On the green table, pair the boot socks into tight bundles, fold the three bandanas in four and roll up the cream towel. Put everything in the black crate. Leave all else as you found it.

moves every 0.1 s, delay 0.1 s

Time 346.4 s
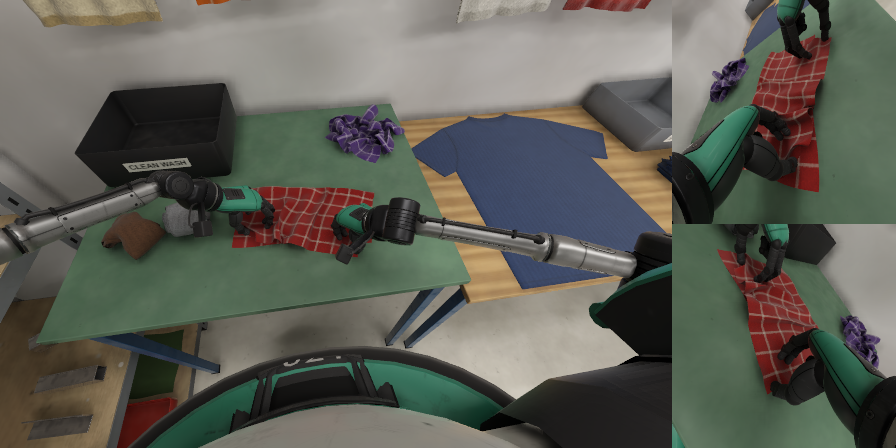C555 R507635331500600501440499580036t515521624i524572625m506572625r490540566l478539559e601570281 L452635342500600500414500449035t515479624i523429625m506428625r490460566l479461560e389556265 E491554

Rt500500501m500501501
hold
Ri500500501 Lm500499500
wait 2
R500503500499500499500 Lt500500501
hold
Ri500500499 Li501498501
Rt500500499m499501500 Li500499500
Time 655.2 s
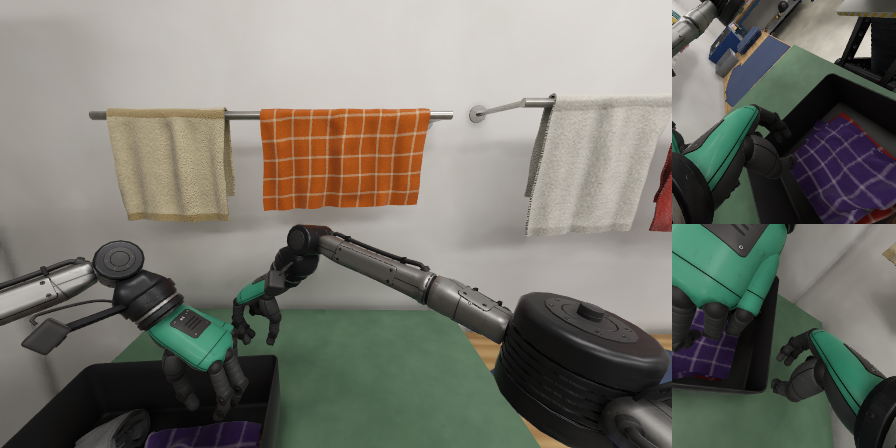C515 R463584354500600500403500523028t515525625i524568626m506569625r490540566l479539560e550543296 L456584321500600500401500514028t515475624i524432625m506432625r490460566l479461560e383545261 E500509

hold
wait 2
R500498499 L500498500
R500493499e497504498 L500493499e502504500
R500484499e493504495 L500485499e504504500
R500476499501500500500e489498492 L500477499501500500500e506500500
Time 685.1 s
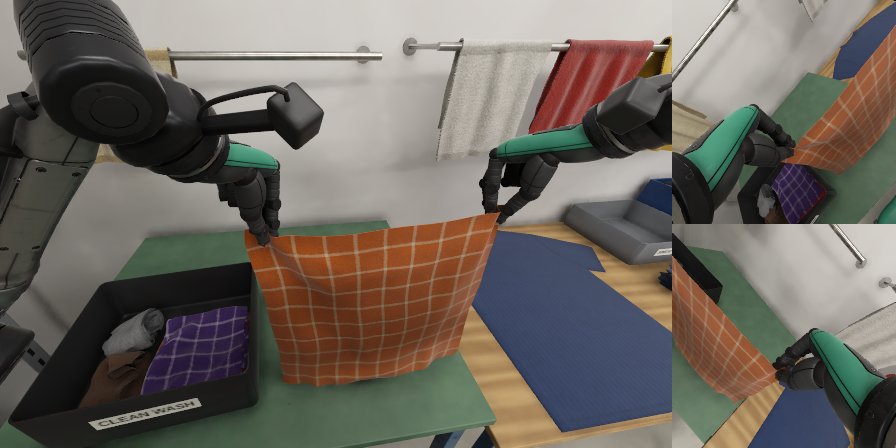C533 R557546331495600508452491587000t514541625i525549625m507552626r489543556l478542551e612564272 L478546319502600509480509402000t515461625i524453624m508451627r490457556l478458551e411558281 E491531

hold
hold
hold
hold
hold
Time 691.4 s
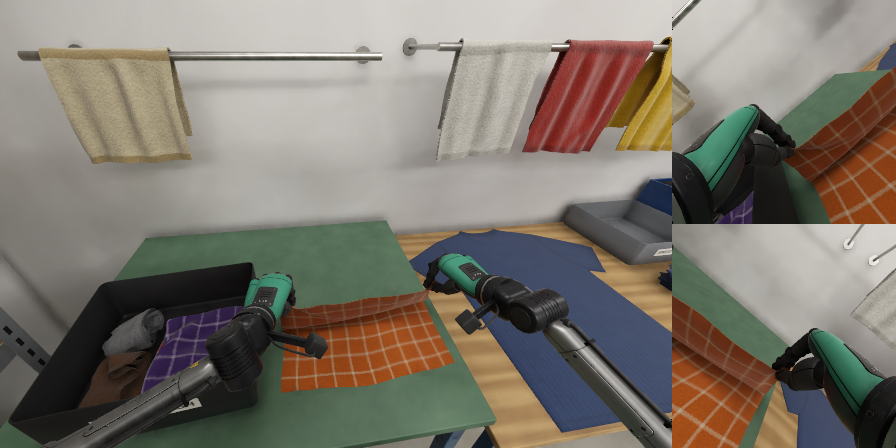C533 R555610357481586547468450580000t514541625i525549625m507552626r489543556l478542551e602592238 L476610343504587550494550414000t515461625i524454624m508451627r490457556l478458551e401587249 E491531

R503515483501501500500 L504515482502499500500
R503515483501501500500 L504516483
R503515483 L503515483
R503516483501500501500 L503516483501499500500e499504490
R503517484 L503517483502499500500
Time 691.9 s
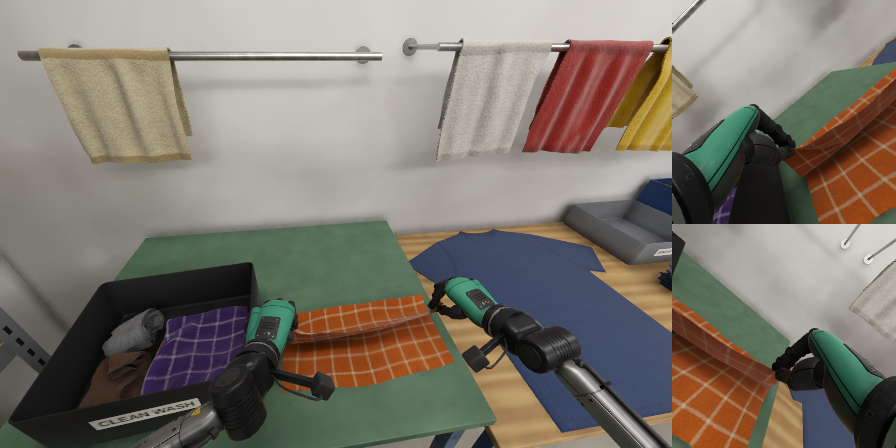C533 R557617348481585549469448580000t514541625i525549625m507552626r489543556l478542551e601592227 L478617335504585552495552415000t515461625i524454624m508451627r490457556l478458551e402591243 E491531

R503517485501501501500 L503517485
R503517485502501500500 L502517485501500500500
R503518485 L502518486501500500500
R502519486 L502519486
R502519487 L502519487501500500500
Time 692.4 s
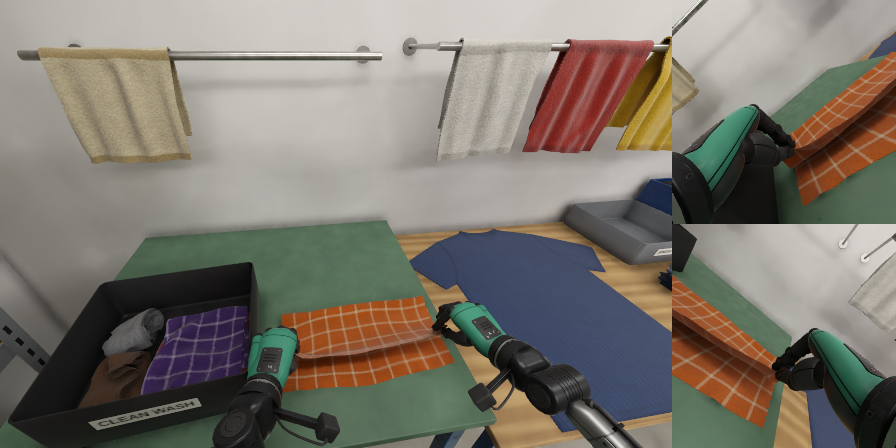C533 R558626340481584551471446579000t514541625i525549625m507552626r489543556l478542551e601590218 L479626327503584554496554416000t515461625i524454624m508451626r490457556l478458551e402593237 E491531

R502518489500499501500 L502517489
R502516491 L501516491
R501512494 L501512494
R501509496 L501509496
R500504498 L501504498
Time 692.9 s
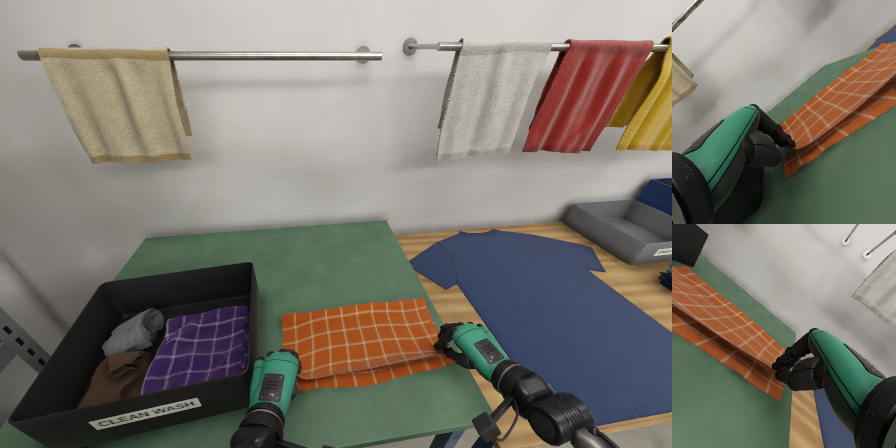C533 R559634335480584551471445578000t514541625i525549625m507552626r489543556l478542551e603587215 L480634321503584555496555416000t515461625i524454624m508451626r490457556l478458551e403595232 E491531

hold
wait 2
R500500499 L500500499
R500500498 L500500498
R501500497 L500500497
R501500496 L501500496
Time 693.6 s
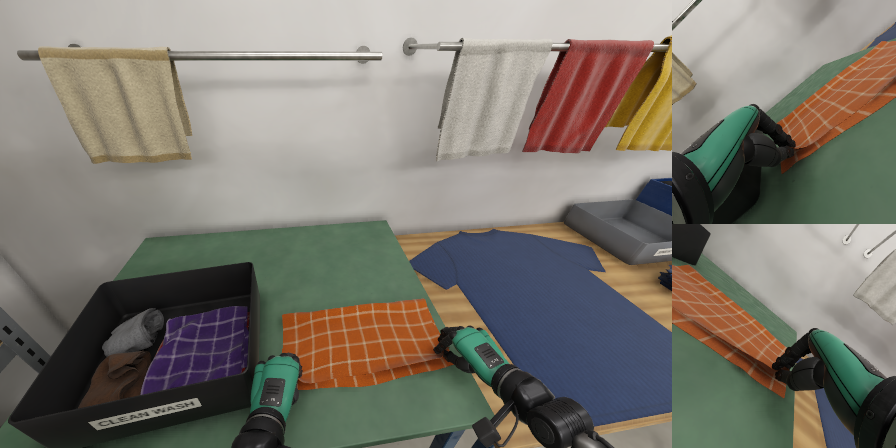C533 R559635334480584551470445578000t514541625i525549625m507552626r489543556l478542551e603587215 L480636321503584555496555416000t515461625i524454624m508451626r490457556l478458551e403595232 E491531

R501501495500501499500 L501501495500501501500
R501501495 L501501495
R501500496 L500500496
R501500496 L501500497
R501501497 L501500498499500500500
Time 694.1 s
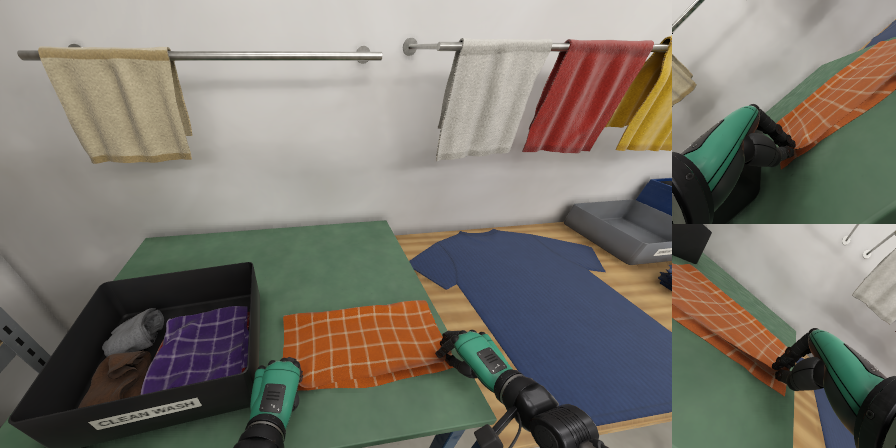C533 R560636332481584551471446579000t514541625i525549625m507552626r489543556l478542551e603586212 L481636318503584555495555416000t515461625i524454624m508451626r490457556l478458551e403595231 E491531

R501501498 L501500498
hold
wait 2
Rt502510496i497495498m499496497r500500501l500500501 Lt501487496i499502499m498505497r500500501
R500499500t502500499i499504501m500503499r500500503 Lt500497498i501491502m499496498r500501502l501502502
Rt501490500i499514501m500512500r500498507l501499504 Lt500508499i501484502m500485500r500501505l501502506
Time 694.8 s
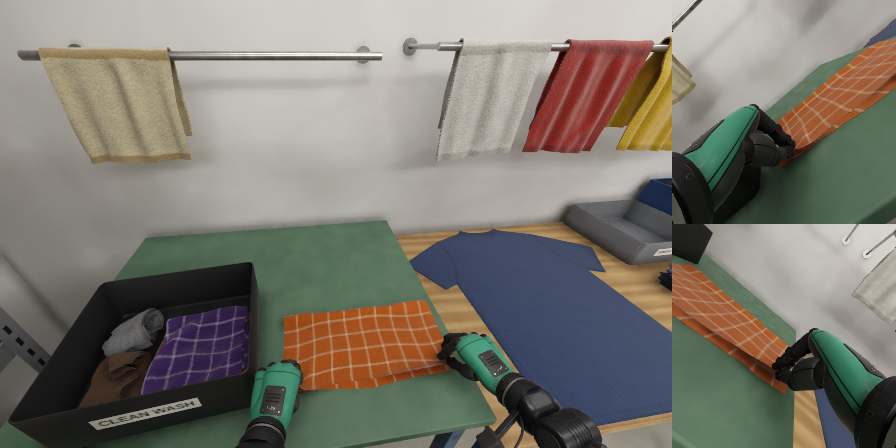C533 R560636331481584551471446579000t514541625i525549625m507552626r490543556l478542551e603586212 L481636318503584554495554416000t515461626i524454624m507451626r490457556l478458551e403595230 E491531

Rt501486500i500517500m500514500r500498508l501498505 Lt500513499i500480501m500483499r500502505l500501505
Rt500486500i500514499m500512500 Lt500514500i500484499m500486500l500501503
Rt500493500m500505500r500499503 Lt500507500i499492499r500500502l500500502
Rt500494500r500500502l500500502 Lt500506500m500498500r500500502
Lr500500502l500500502
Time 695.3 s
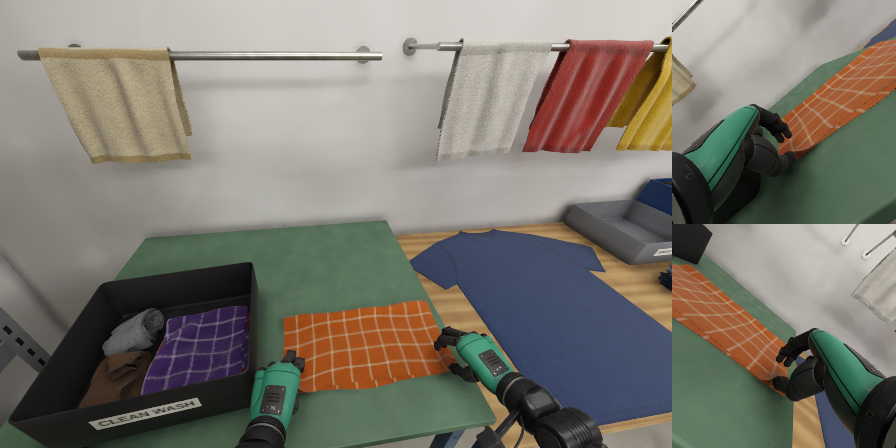C533 R560636331481584551471445579022t515529624i524566625m506567625r490541565l478540557e603586212 L481636318503584554495554416023t515470624i524433625m507433625r490459562l478461557e403595231 E491531

Rt500494501r500500501l500500502 Lt500506501r500500502
R500500499 L500500499t500506501r500500502l500500502e499499503
Rt500494501 L500499499l501500501
R500499499 Lt500506501r500501501
R500499499500499500500t501494501 L500499500t500506501r500501501
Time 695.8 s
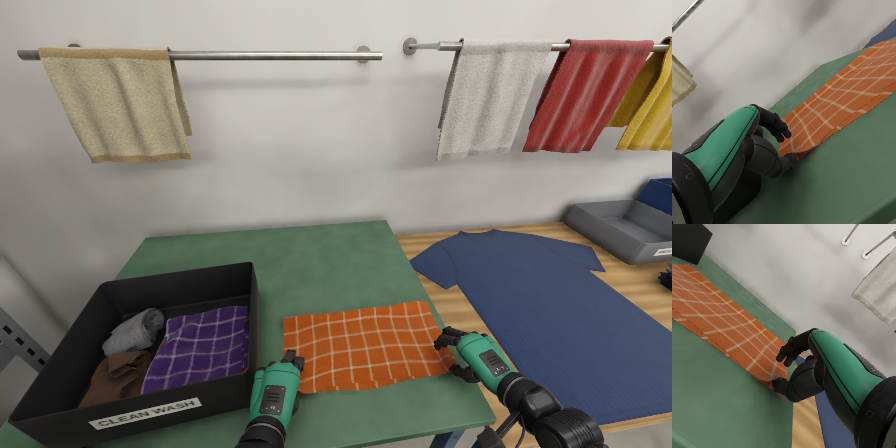C533 R560635331481584551471446579024t515528624i524567625m507567625r490540566l478540559e603586211 L481635317503584554495554416025t515473624i523433625m507432625r490459565l479461559e402595231 E491531

R500499499l501499501 L500499500501500500500
Lt500505501
R500499500t500496501 L500500499
R500499500 L500499499
R500498499 Lt500503501
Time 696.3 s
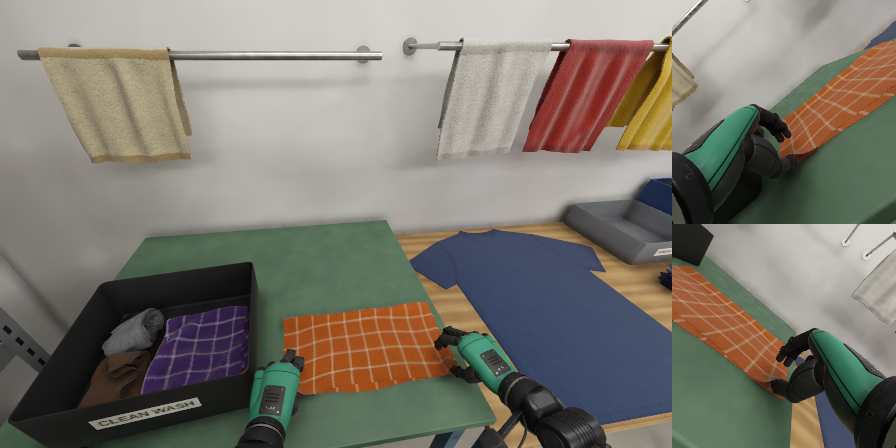C533 R560635331481584551470446578028t515524624i524567625m507567625r490540566l479539560e604585212 L481635317503584555495555417028t515475624i523433625m507432625r490460566l479461559e402595231 E491531

Rt500498501 Lt499502501
Rt500499501 L500499500
Rt500501500 Lt499501501
Lt500500501
Rt500501500
Rt500502500 Lt500499500
Rt500502499 Lt500499499
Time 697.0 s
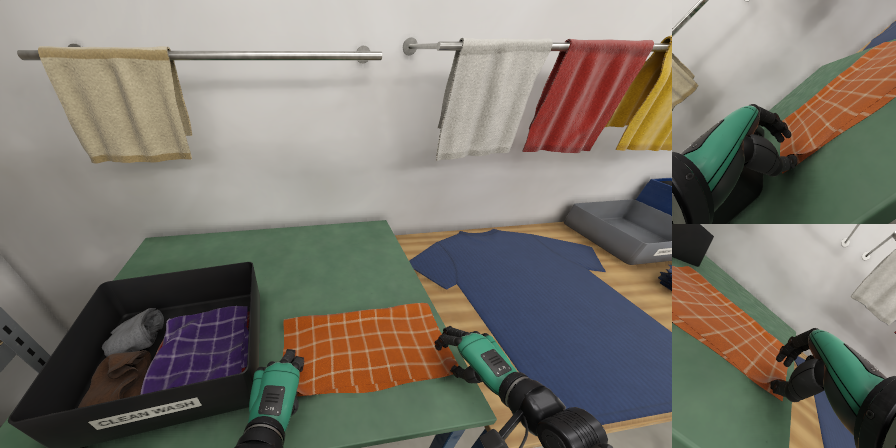C533 R560634330481584551470446578028t515524625i524567625m507567625r490540566l479539560e604584211 L481634317503584555495555416028t515475626i523433625m507432625r490460566l479461559e402595231 E491531

hold
Lt500499499
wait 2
R501499498 L501500498500499500500
R502499495 L501500495499499500500
R503499492499500500500 L501499491
R504499490498500500500 L500498489498500500500
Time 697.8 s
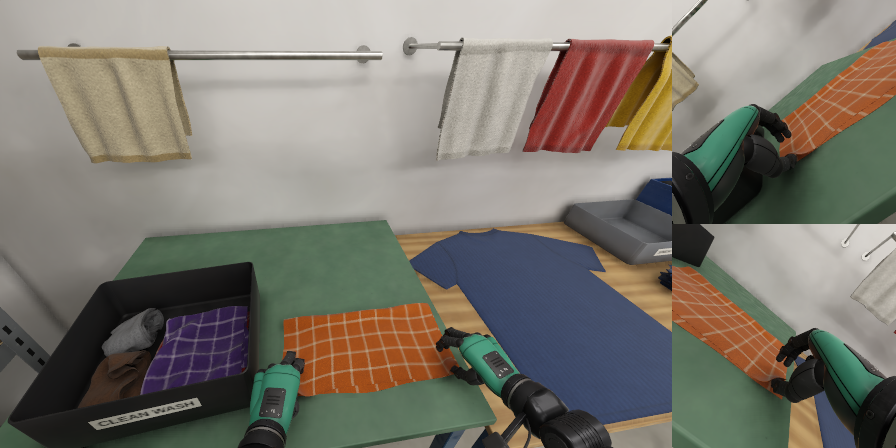C533 R561634329481584551470446578026t516526624i524567625m507567625r490540566l479539560e604584210 L481634316503584554496554416026t515474625i523433625m507432625r490460566l479461559e403595230 E491531

R504499488496500499500 L500498487496500500500
R503498488495500499500 L500497487495500500500
R503495489494499498500 L500495488494501501500
R503492490493497497500 L500493489492503501500
R502491493493496497500 L501491492492504501500
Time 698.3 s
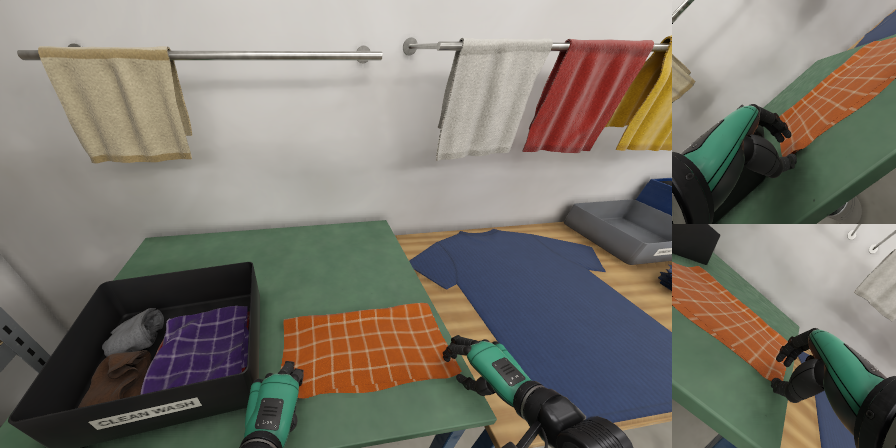C533 R563633323482588544468453582026t516526624i524567625m507567625r490540566l479539560e606580207 L481633309503588547494547412026t515474625i523433625m507432625r490460566l479461559e401594228 E491531

R501491495493496497500 L501490494492504501500
R500492497494497498500e508492504 L501492496494503501500
R500494498496498498500 L500494498496503500500
R500497498
hold
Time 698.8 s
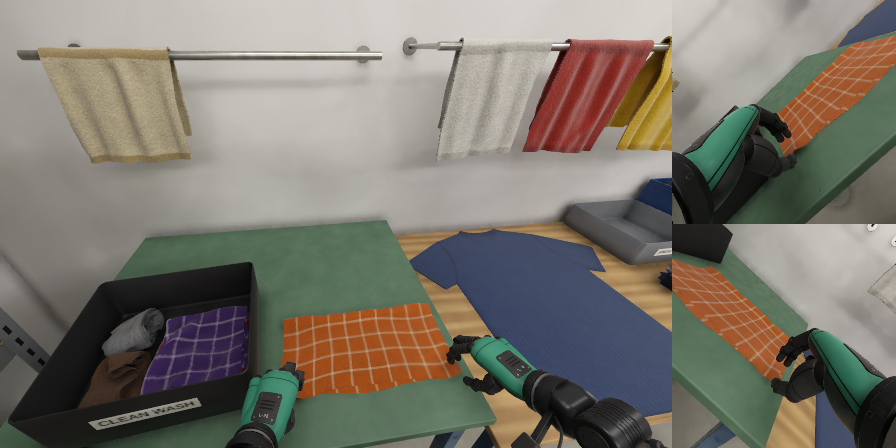C533 R563629321484593534462462584026t516526624i524567625m507567625r490540566l479539560e611574208 L481629307505592538489538408026t515474625i523433625m507432625r490460566l479461559e398592230 E491531

L500500499499500500500
hold
L500499500
hold
R499497503499498499500t499494500i499507500m500506500 L501497501499501500500t500505500i500495500m500495500
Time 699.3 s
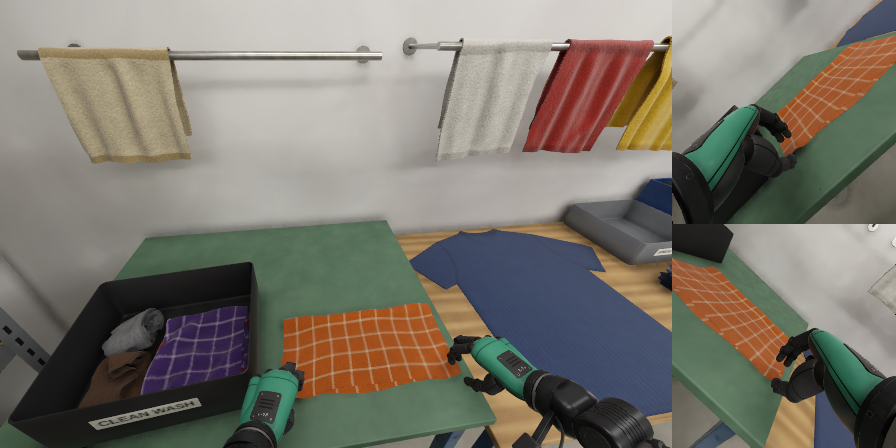C533 R563629320484593534462462584026t516526624i524567625m507567625r490540566l479539560e611574208 L481629306505593537488537408026t515474625i523433625m507432625r490460566l479461559e398591230 E491531

R497493508497496499500t499488500i499512500m500512500 L502494502498503501500t500511500i500489500m500489500
R494488516495493497500t500484500i500516500m500516500 L504488504496506501500t500516500i500484500m500485500
R491484522494490496500t500486500i500514500m500515500 L507483505493510502500t500515500i500485500m500485500e494490519
R488480526493487496500t500491500 L509480506491513502500e494487524
R485479528492486495500 L510479506491514502500e496487526
